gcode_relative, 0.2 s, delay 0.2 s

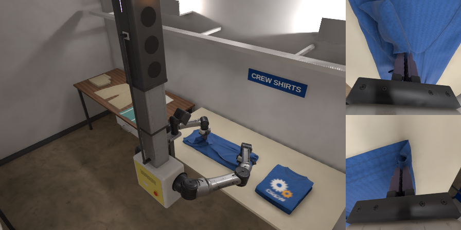R 619 -227 47, -32 -3 -95, -94 -8 32, 3. L 668 182 101, 5 0 -100, 99 -16 5, 4. Base. Camera -676 -964 1529, 54 63 -55, 73 -68 -7

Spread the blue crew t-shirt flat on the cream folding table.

T1 G91 G1 X4.4 Y0.1 Z-4.6 A0.0 B1.9 C-0.4 S0.0
T2 G91 G1 X14.8 Y0.9 Z-18.5 A0.0 B-0.2 C-2.7 S0.0
